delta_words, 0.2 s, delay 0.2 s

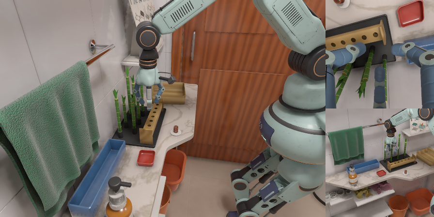R -49 385 684, -1 100 6, -82 3 -58, 43, tips 0 -32 147, 24 14 147, -24 14 147. Base. Camera 594, 0 51 86, 100 -1 0

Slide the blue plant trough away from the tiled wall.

R left 34 down 42 near 53 cw 14 tipleft 4 close 28t500514496i484490493m516490493 B500500500
